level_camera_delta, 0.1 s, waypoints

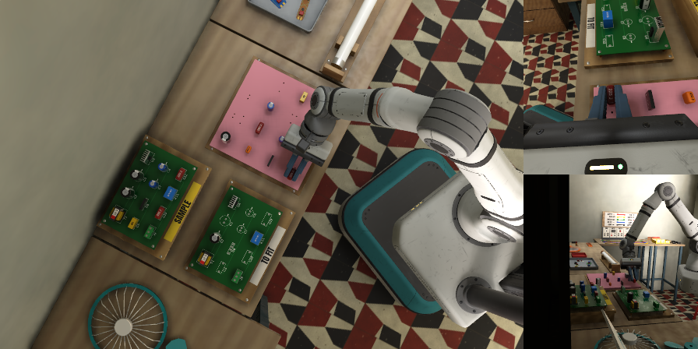R 71 1394 130, -35 67 -66, -89 -1 46, 12. Camera 1430, 0 100 9, 100 0 0

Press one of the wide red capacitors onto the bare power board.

R440490395500500500488
